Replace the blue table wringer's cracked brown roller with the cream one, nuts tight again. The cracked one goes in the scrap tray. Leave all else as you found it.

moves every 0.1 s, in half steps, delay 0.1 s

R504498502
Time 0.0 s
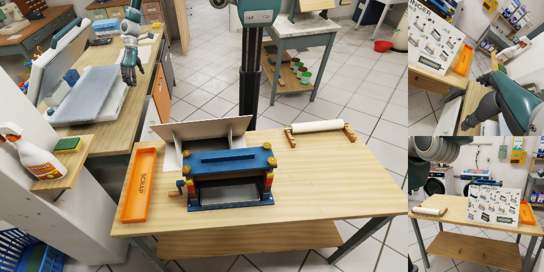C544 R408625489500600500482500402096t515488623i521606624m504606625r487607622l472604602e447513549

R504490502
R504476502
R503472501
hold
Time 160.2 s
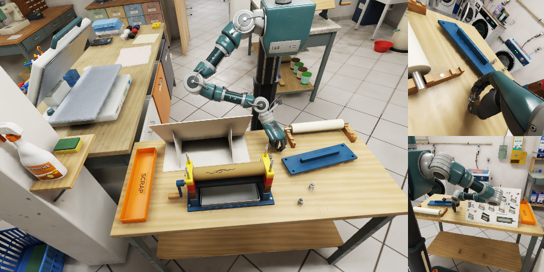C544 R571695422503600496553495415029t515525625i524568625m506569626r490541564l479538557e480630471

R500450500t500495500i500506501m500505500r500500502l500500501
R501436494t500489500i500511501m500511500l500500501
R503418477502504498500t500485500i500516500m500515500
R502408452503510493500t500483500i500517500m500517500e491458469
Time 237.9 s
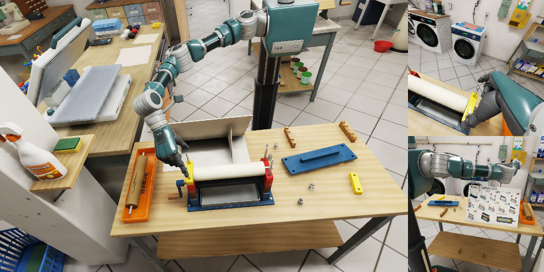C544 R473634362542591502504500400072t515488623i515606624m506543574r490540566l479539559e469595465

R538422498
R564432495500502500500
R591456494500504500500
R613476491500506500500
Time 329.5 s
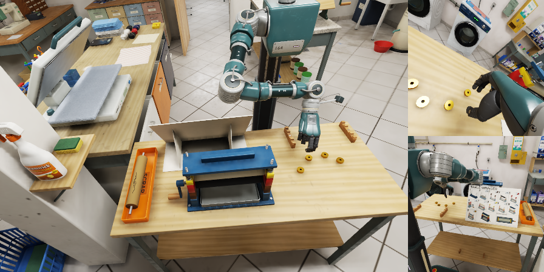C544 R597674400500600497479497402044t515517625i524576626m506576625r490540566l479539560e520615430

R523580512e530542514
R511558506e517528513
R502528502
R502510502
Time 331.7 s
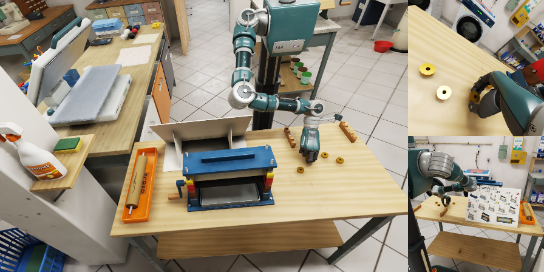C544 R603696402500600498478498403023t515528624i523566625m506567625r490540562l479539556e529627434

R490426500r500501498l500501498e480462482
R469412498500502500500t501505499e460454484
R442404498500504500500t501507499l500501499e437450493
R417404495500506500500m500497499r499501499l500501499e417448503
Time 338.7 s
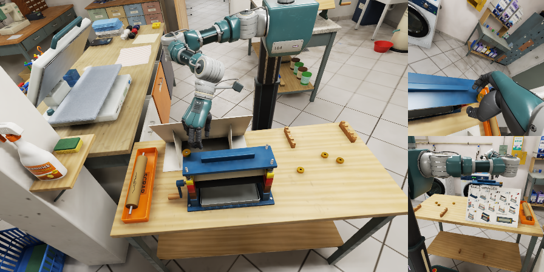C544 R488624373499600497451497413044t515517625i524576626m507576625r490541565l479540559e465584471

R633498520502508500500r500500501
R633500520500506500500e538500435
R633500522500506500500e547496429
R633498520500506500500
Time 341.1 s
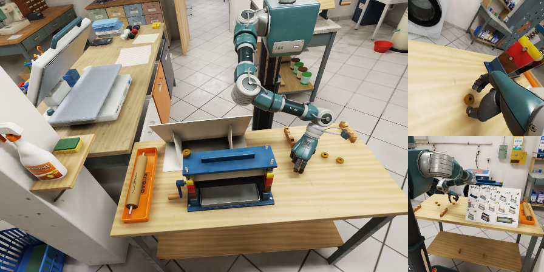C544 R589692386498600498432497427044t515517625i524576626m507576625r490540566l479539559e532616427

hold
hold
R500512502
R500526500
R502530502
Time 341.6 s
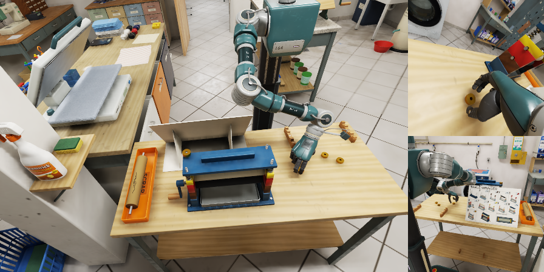C544 R589694386498600498432497427044t515517625i524576626m507576625r490540566l479539559e532617428

R502522500t500504500i500496500m500497500
R502512502t500509500i500491500m500491500
Rt500513500i500488500m500488500
Rt500506499i499497499m500498499r500500499
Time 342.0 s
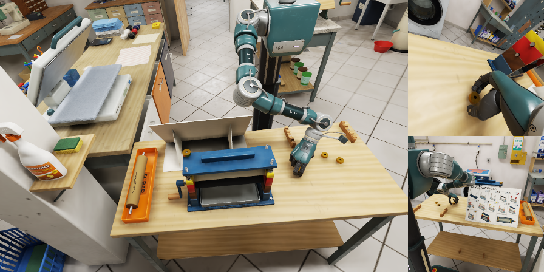C544 R589698386498600498432497427032t515522625i524569626m507570625r490540566l479539559e534620429

Rt501509498i499496499m500497499r500500497l500500498
hold
R500498502i500495499r500500497l501500497
R500484502m500497499r500500497
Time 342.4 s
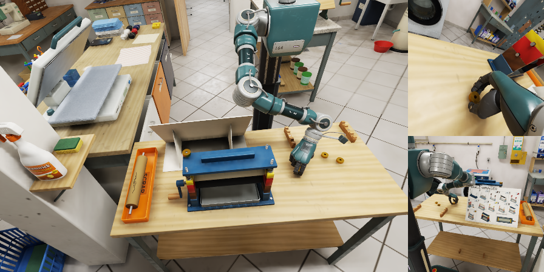C544 R589698386499600498432497427024t515528624i523566625m507567625r490540564l479539558e533620429

R502466502t500503499i500497499m500498499r500500497l500500498
R500442500l500501498
R496422501t500504499r500501498
R483398495500498500500t500506499l500501499e464446485
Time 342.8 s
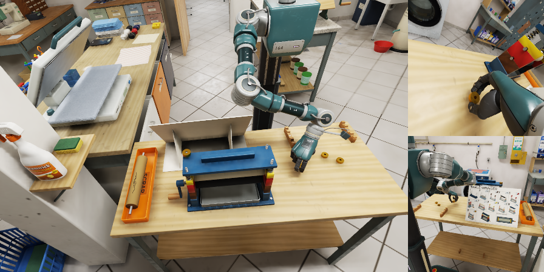C544 R589690386499600498432497427024t515527624i524565625m507566625r490540560l479540555e532617428

R468382492500496502500l500501499e450432486
R452372487500494502500t501507499r499501499l500501499e439424490
R446372487500494500500i499497500m499498500r499501498e431428500
R444372485500494500500l500500499e430428506
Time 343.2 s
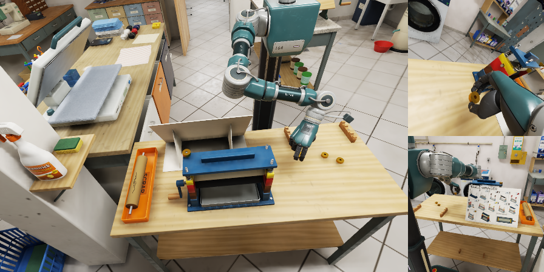C544 R581666384498600498434497425024t515528624i524566625m507567625r490541559l479541553e522605425

R444374485500494500500i499496499m500497499e435430511
R441378484502494502500e440428515
R437382482502494502500
R429396482500494502500
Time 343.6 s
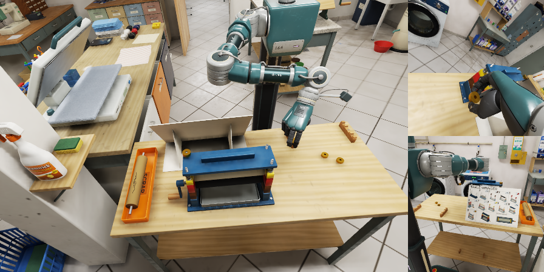C544 R571644381499600498437497422023t515528624i523566625m506566625r490542558l478541553e509590427

R420410480500494500500
R409428476500494500500
R401442474500494500500e432470549
R390460472500494502500e432478555
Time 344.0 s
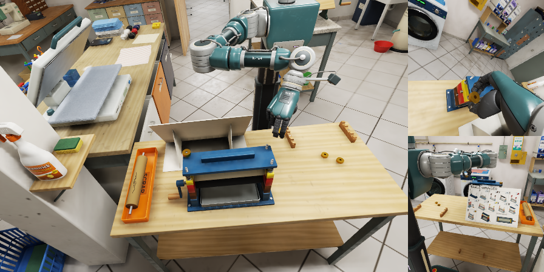C544 R552624376499600498441498419023t515528624i523566625m506566625r490542558l478541553e495581434

R383474469500494500500e433492559
R375488467498494500500e435504562
R368496464498494500500e443504561
R366500464500492502500t500506498r500501499e454506554
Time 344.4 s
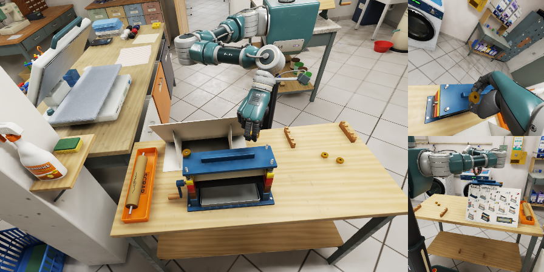C544 R527620369499600498445498417023t515528624i523566625m506566625r490542558l478541553e482578446

R368496464500492500500e461508549
R368496466498494500500e468506543
R368498466498494500500e476502533
R366500466498494502500e484502524
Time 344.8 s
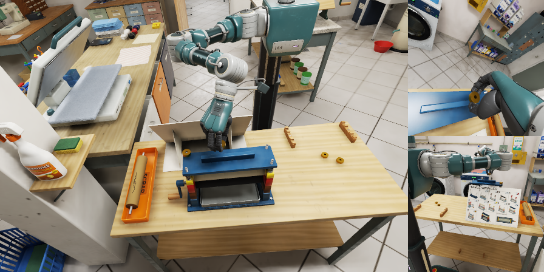C544 R503620362499600498449498414023t515528624i523566625m506566625r490543557l478541553e473579456

R372502465498494502500
R394518471498496500500
R422536479500496500500
R459546490
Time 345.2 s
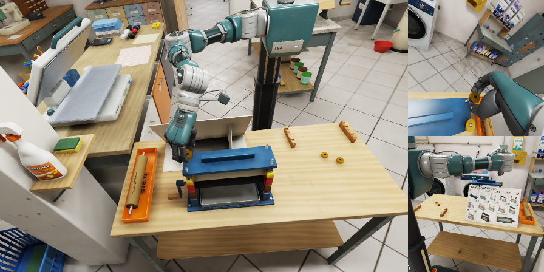C544 R475622355499600498452498412023t515528624i523566625m506566625r490543557l478541553e471580460

R485544497
R502528502
Rt500503500i500498500r500500501
hold
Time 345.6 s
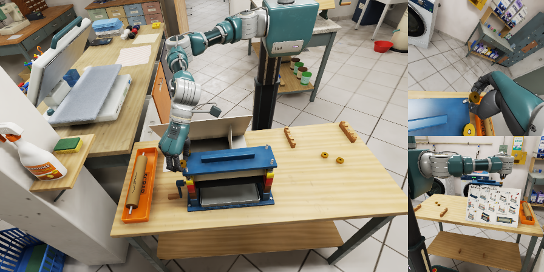C544 R471630353499600498453498412023t515528624i523566625m506566625r490543557l478541553e471583459

Rr500499502l501500501
Rt500505499
R507500503
R515504505
R517508505
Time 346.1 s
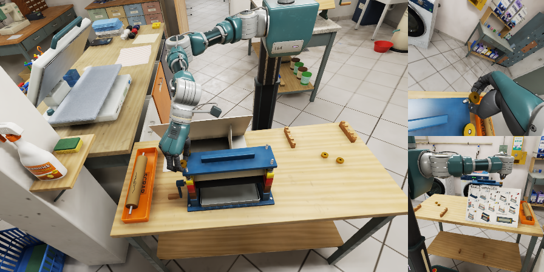C544 R471630353499600498453498412024t514527624i524566626m506566625r490542559l479541554e471584459

R511510504
R505510503
R503510504
R503508504
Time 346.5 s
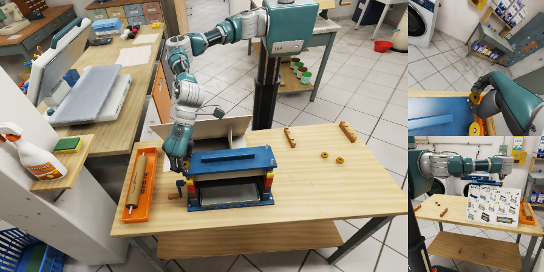C544 R473632354499600498453498412024t514527624i524566626m506566625r490542559l479541554e471584459

hold
hold
hold
R502508502
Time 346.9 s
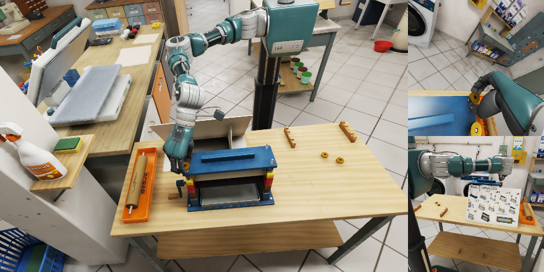C544 R473634354499600498453498412024t514527624i524566626m506566625r490542559l479541554e471585460

R502516502
R503514504
R503504504
hold
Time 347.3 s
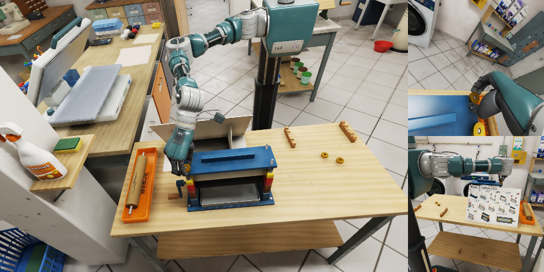C544 R473636354499600498453498412024t514527624i524566626m506566625r490542559l479541554e471586459

hold
Rt501502500m500499500
Rt500499500i500499500m500499500
Ri500501500m500501500
Rt500499500i500502500m500502500
Rt500498500i500503500m500503500
Rt500497500i500503500m500503500
Rt500495500i500506500m500504500r500500502l500500502
Rm500504500r500500503l500498503
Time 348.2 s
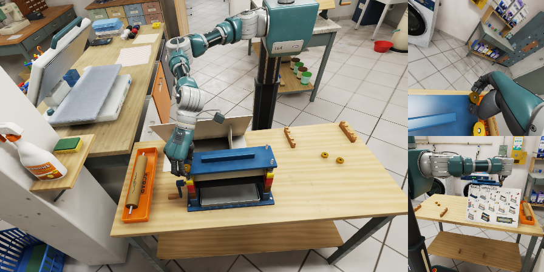C544 R473636354499600498453498412031t514523625i524569626m506570625r490542559l479541554e471586460

Rt501498500i500503500r500501503
Rr500500502l501499503
R502492502r500500502
R502482502
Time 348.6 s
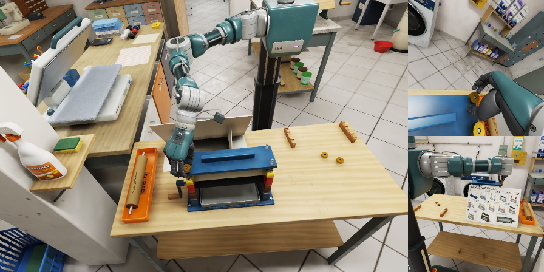C544 R473636354499600498453498412038t515521624i524573626m507573625r490542563l479539558e471586460

R504472501r500500502l500500502
R505464503r500499501
R509458506t500497500i500503500m500503501r500499501
R519452512r500499501e496480503
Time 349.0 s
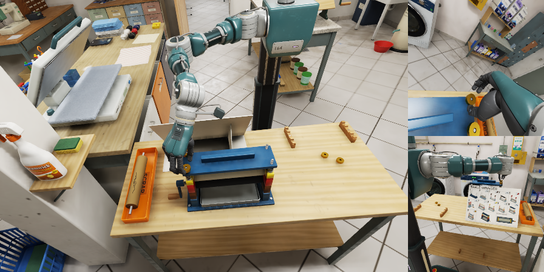C544 R473632354499600498453498412038t515521624i524573626m507573625r490541565l479539559e471585459

R548458527500498500500e494480511
R585474546500496500500m500501500
R615492560500494500500
R626498564500494500500
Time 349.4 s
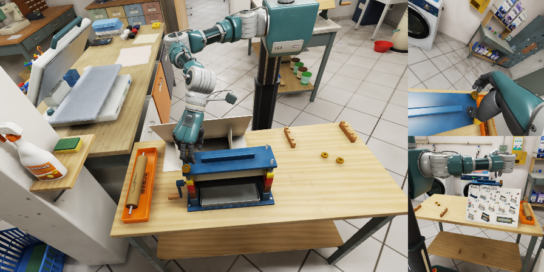C544 R485624360499600497455497411043t515518624i524576626m507576626r490541566l479539560e470581462

R626500566500494500500
R626500566500494500500e505496495
R626500566502492500500e509496484
R628500565502492500500e515496474
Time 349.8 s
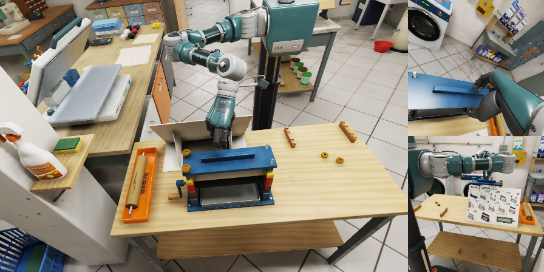C544 R510624373498600497458496409044t515518624i524576626m507576626r490541566l479539560e469581463

R627506562502494498500e521500465
R626514558502494498500e531504453
R623522552502494500500e539510443
R620532549500494500500e549510439
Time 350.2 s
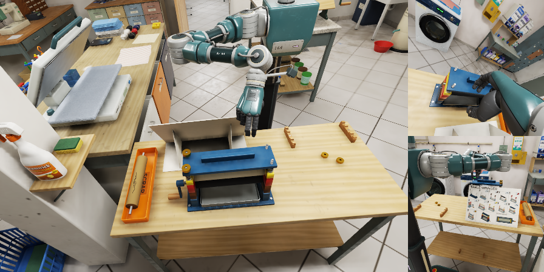C544 R535626385499600497462497407044t515518624i524576626m507576626r490541566l479539560e474581456

R620544545500494500500
R618552539500494500500
R617562533502494500500
R614572528502494500500e581542438
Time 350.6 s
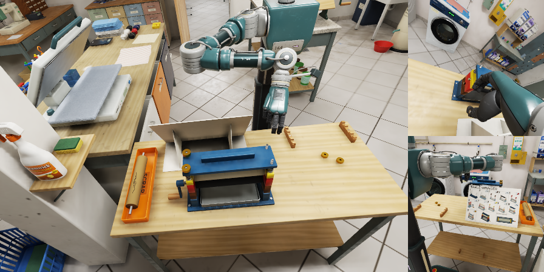C544 R558635393499600497466497406044t515518624i524576626m507576626r490541566l479539560e486585442

R612578526500494500500e588542443
R612578526500492500500
R614580526500492500500
R613578524500494498500
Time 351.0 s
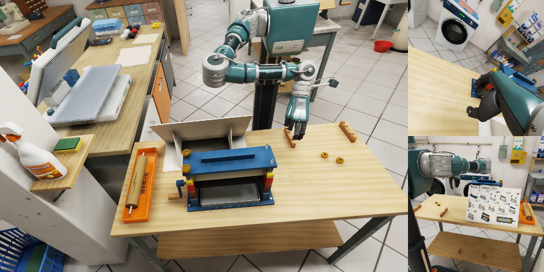C544 R578649397499600498470498405044t515518624i524576626m507576626r490541566l479539560e504594430

R613580524498494498500e605556476
R611578524498494500500e607552484
R611578524500494500500e607550492
R611580522500494500500e607552502
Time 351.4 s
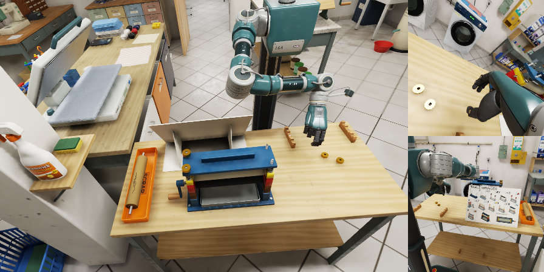C544 R603667402499600497474497403044t515518624i524576626m507576626r490541566l479539560e526605425

R596584519500494498500e594550511
R573588518e573550518
R543582511
R522566506498498500500
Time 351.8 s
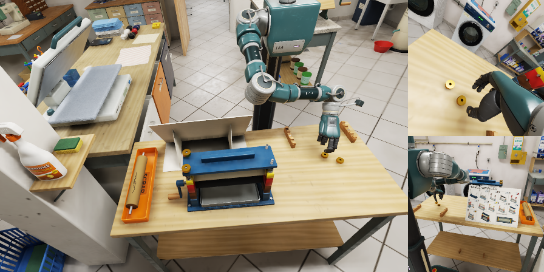C544 R621685405499600498477498403044t515518624i524576626m507576626r490541566l479539560e545616426

R507542503e508532517
R500520502
hold
hold
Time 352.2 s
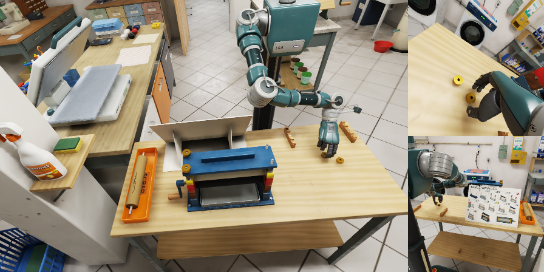C544 R623692405499600497478497403044t515518624i524576626m507576626r490541566l479539560e549622430

hold
hold
R500500502
hold
R498502500
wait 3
